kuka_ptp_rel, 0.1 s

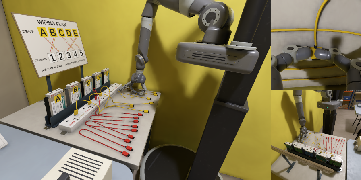R joints 11 64 2 114 11 -1 -38, 494 -61 10, 6 2 -100, 96 28 6, 5, tips 0 -21 158, 30 124 157, 0 8 158, -30 122 159. Torso joints 864. Base. Camera -54 755 454, 52 -76 -39, -80 -59 8

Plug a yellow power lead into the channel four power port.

PTP_REL {A1 -0.09, A2 -0.75, A3 -0.05, A4 0.48, A5 -0.06, A6 0.28, A7 0.01}
GRIP(0.0)
SET_thumb({thumb_x 0.0, thumb_y 0.9, thumb_z 0.0})
SET_index({index_x 0.0, index_y -0.9, index_z 0.7})
SET_ring({ring_x 0.0, ring_y -0.2, ring_z 1.2})
